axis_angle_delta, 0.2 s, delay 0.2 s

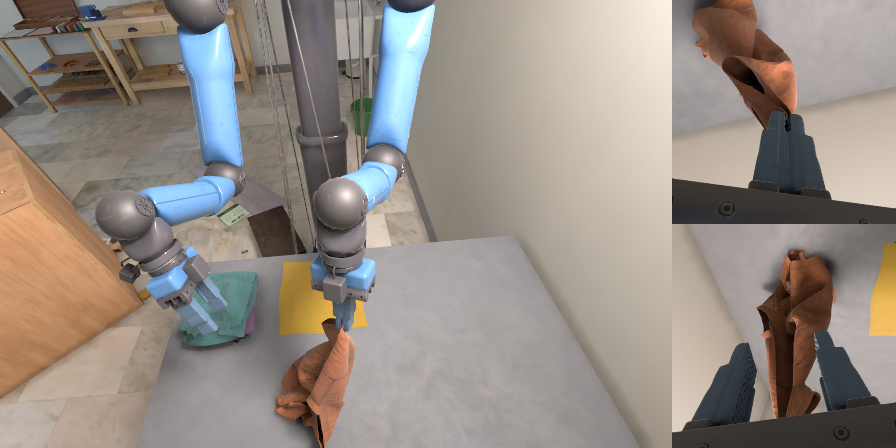R 562 -219 1127, 32 34 -88, -94 1 -34, 50. L 594 20 1123, 35 -4 -94, 41 91 12, 3. Base. Camera 842 20 1643, -68 0 -73, 7 100 -6

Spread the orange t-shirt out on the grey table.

right position: 0.0 0.0 0.0
left position: 0.2 0.1 4.7; rotation: 0.37 -0.63 -0.68 15.0; gripper: 0.5
base: 0.0 0.0 0.0
